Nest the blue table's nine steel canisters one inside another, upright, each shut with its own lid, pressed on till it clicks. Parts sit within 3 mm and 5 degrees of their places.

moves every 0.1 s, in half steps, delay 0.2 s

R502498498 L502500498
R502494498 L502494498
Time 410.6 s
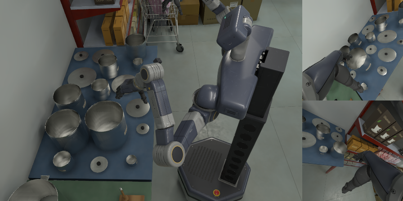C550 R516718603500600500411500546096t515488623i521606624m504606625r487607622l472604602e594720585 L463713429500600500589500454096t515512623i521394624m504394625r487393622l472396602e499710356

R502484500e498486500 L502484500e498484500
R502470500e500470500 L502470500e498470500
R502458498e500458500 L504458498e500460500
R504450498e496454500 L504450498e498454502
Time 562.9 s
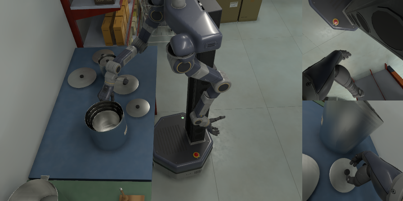C550 R415800487498600497448496414035t515521625i524571626m506572625r490540566l479539559e463759580 L587852483596519521518402504096t515521618i521385619m504385620r487384617l472387596e570744476

R500516500t500505500i500494500m500495500
Rt500505500i500494500m500495500
Rt500505500i500494500m500495500
Rt500506500i500494500m500495500
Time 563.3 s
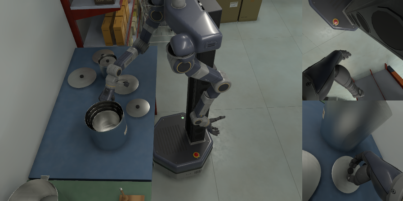C550 R415802487498600497448496414024t515526625i524563626m506566625r490540566l479539559e464760579 L587852483596519521518402504096t515521618i521385619m504385620r487384617l472387596e570744476

Rt500506500i500494500m500495500
Rt500507499i500498499m500495500
Rt500505499m500495500
Rt501509498i499494498m500497499
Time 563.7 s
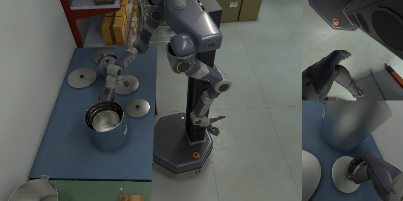C550 R415802486498600497448496414017t515528625i524560626m506561626r490540566l479539559e464760579 L587852483596519521518402504096t515521618i521385619m504385620r487384617l472387596e570744476

R502502502t502520494i498488497m499493496r500500497l500500498
R502500502t503530488i497483494m499488493
R500488504t503531487i497483493m499486493r500500497l501500497
R499474508t504531487i496483493r500500497
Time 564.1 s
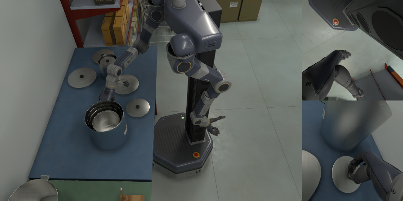C550 R415802487498600497448496414013t515531624i524559626m506560625r490540564l479539557e465760579 L587852483596519521518402504096t515521618i521385619m504385620r487384617l472387596e570744476

R498462518t504530488i496483493r500500497l501501498
R498454531r500500497l500500498e496494521
R493448545r500500497l500500498
R491444560
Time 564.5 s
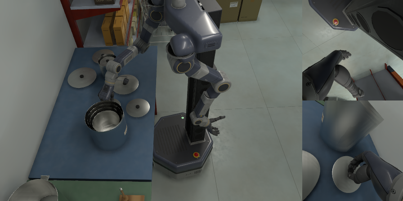C550 R414793492498600497448496415013t514531624i524558626m506560625r490540560l479540555e465759582 L587852483596519521518402504096t515521618i521385619m504385620r487384617l472387596e570744476

R491448574r500501497l500501498
R490452584
R489456588
R489458588r499501499l500501498e515490538
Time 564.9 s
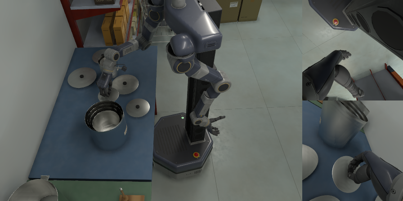C550 R412783506497600496448496415013t514531624i525558626m506560625r490541558l479540553e469759589 L587852483596519521518402504096t515521618i521385619m504385620r487384617l472387596e570744476

R489458588e511486541
R489458588e511488537
R487462588i496483493r500502499e510488533
R487468590
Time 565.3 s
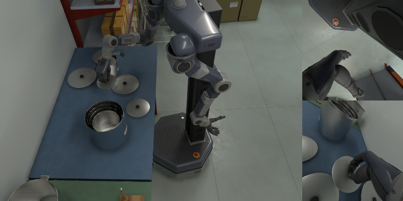C550 R409773528497600496448496415013t514531624i525558626m506560625r490541557l478541551e474757598 L587852483596519521518402504096t515521618i521385619m504385620r487384617l472387596e570744476

R487476592
R487484592
R485494594
R485500594
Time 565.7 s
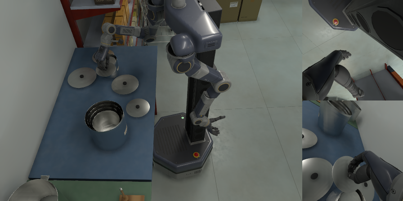C550 R407769547498600496448496415013t514531624i524558626m506560625r490543556l478541551e478755604 L587852483596519521518402504096t515521618i521385619m504385620r487384617l472387596e570744476

R488502582e513486527
R492502565
R494502549
R496500535
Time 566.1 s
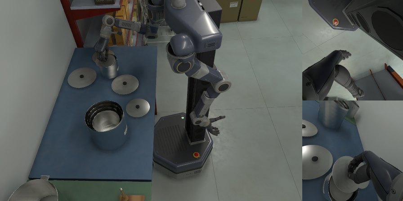C550 R404769565498600496448496415013t514531624i524558626m506560625r490543556l478541551e482753609 L587852483596519521518402504096t515521618i521385619m504385620r487384617l472387596e570744476

R498500516
R500500504502500500500
hold
hold
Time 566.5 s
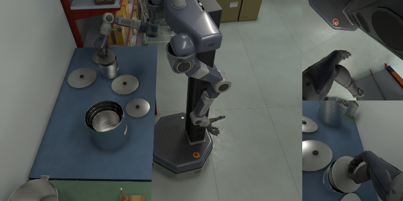C550 R404769570498600497448496414013t514531624i524558626m506560625r490543556l478541551e482753610 L587852483596519521518402504096t515521618i521385619m504385620r487384617l472387596e570744476

hold
Rt506530487i496482493
hold
R501498496
hold
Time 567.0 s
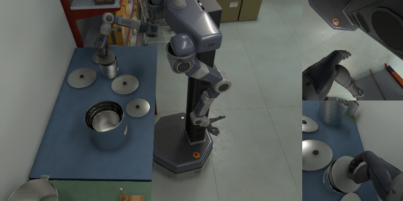C550 R404769570498600497448497414013t515532624i524559626m506560625r490543556l478541551e482752610 L587852483596519521518402504096t515521618i521385619m504385620r487384617l472387596e570744476

hold
Rt503529488
hold
R504500500
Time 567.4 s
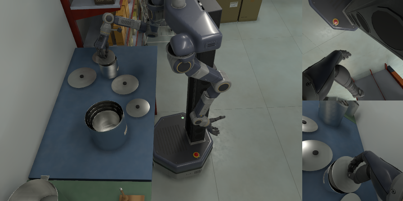C550 R404769570498600497448497414013t516532624i524559626m506560625r490543556l478541551e482752610 L587852483596519521518402504096t515521618i521385619m504385620r487384617l472387596e570744476

R508502501
R510506503
R510510501
R506514499
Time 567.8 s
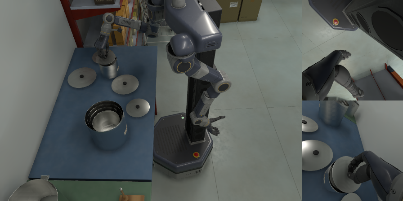C550 R405770570498600497448497414013t515532624i524559626m506560625r490543556l478541551e484753609 L587852483596519521518402504096t515521618i521385619m504385620r487384617l472387596e570744476

R502516500
R502516500
R502514500
R500512500
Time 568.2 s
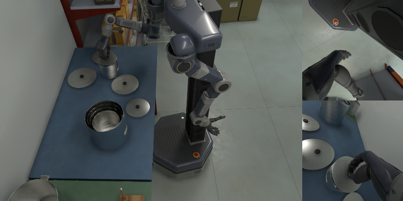C550 R406774570498600497448497414013t515532624i524559626m506560625r490543556l478541551e486755607 L587852483596519521518402504096t515521618i521385619m504385620r487384617l472387596e570744476

R500514498
R502516498
R502522498
R500524500
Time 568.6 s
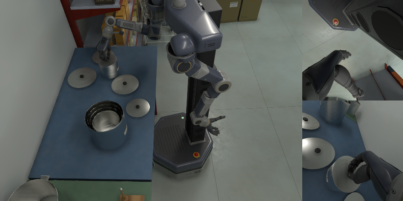C550 R406775570497600497448496415013t515531624i524559626m506560625r490543556l478541551e487756606 L588852483596519521519402504096t515521618i521385619m504385620r487384617l472387596e570744476

R500524500
R500520498
R500510498
R500502500
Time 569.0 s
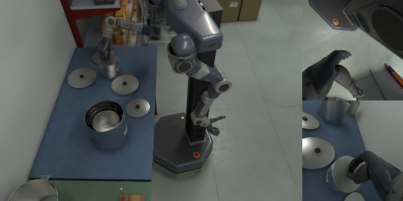C550 R406775570497600497448496415013t515531624i524559626m506560625r490543556l478541551e487756606 L588852483596519521519402504096t515521618i521385619m504385620r487384617l472387596e570744476

R502494500
R502486498
R502476498
R502470500e490484517
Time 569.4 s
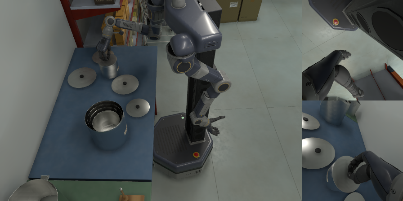C550 R406775570498600497448497414013t515531624i524559626m506560625r490543556l478541551e486755607 L587852483596519521518402504096t515521618i521385619m504385620r487384617l472387596e570744476

R502470498
R502474498
hold
hold
